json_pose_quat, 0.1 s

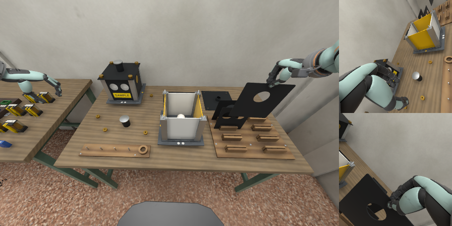R 495 -334 1150, 17 0 -98, 98 1 17, 0, tips 13 35 104, 18 43 105, 3 43 105. L 438 426 1122, 0 0 -100, -82 57 0, 34, tips 13 -16 104, 18 -63 106, 3 -62 105. Base. Head 2 42. Camera 128 3 1393, 67 2 -74, 3 -100 0
{"right": {"position": [0.495, -0.334, 1.150], "rotation": [0.062, 0.702, 0.707, 0.061], "gripper": 0.000, "thumb": [0.013, 0.035, 0.104], "index": [0.018, 0.043, 0.105], "middle": [0.003, 0.043, 0.105]}, "left": {"position": [0.438, 0.426, 1.122], "rotation": [0.000, 0.464, -0.886, -0.002], "gripper": 0.034, "thumb": [0.013, -0.016, 0.104], "index": [0.018, -0.063, 0.106], "middle": [0.003, -0.062, 0.105]}, "base": [0.000, 0.000, 0.000], "head": [0.033, 0.730]}

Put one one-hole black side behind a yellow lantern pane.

{"right": {"position": [0.496, -0.334, 1.151], "rotation": [0.063, 0.702, 0.706, 0.061], "thumb": [0.020, 0.074, 0.076], "index": [0.015, 0.015, 0.086], "middle": [0.005, 0.027, 0.095]}, "left": {"position": [0.438, 0.426, 1.123], "rotation": [0.000, 0.464, -0.886, -0.001]}, "head": [0.035, 0.729]}
